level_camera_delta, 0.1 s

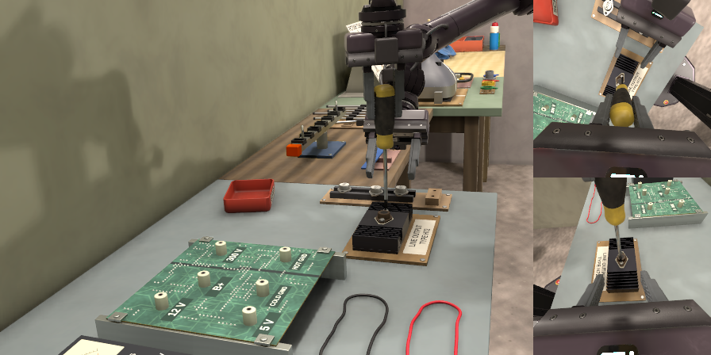R 192 308 968, -27 61 -74, -94 0 34, 60. L 171 187 906, 0 100 0, 100 0 -4, 31. Base. Camera 397, -2 30 95, 100 8 0

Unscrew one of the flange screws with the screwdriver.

R500500500 L499500500501558501470 B500500500
